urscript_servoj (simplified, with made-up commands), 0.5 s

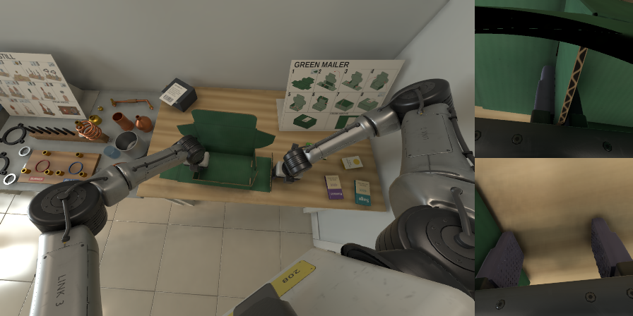R joints 66 64 -122 127 43 -57 118, 274 -300 794, 1 2 -100, -62 -79 -2, 74. L joints 76 5 -118 76 81 -60 39, 500 -18 804, 2 2 -100, -62 -79 -3, 4. Torso joints 473. Base. Head -31 69. Camera 208 -29 1516, 31 -19 -93, -52 -85 0
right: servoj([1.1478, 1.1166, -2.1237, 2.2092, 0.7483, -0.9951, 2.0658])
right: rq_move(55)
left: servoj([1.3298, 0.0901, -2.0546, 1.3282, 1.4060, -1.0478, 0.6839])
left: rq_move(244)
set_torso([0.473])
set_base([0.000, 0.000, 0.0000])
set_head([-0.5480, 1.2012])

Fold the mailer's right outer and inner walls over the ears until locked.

right: servoj([1.0984, 1.2496, -2.0770, 2.2627, 0.5789, -0.7533, 2.0760])
right: rq_move(50)
left: servoj([1.3329, 0.0719, -2.0712, 1.3260, 1.3872, -1.0652, 0.7126])
left: rq_move(255)
set_base([0.000, 0.000, 0.0001])
